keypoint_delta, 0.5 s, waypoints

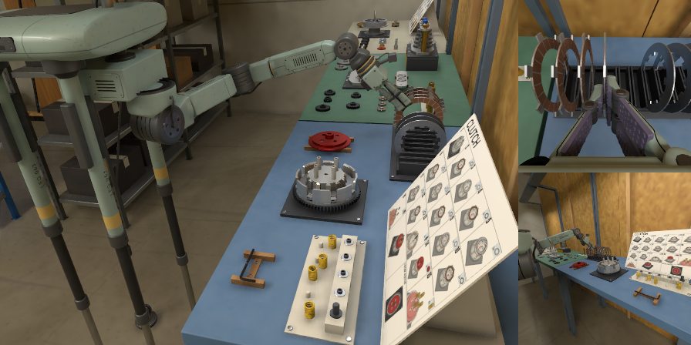R 407 469 1225, 68 71 -21, -29 0 -96, 2. Base. Camera 605, -4 49 87, 100 8 0

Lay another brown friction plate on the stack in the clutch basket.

R472453508499499496502499505 B500500500
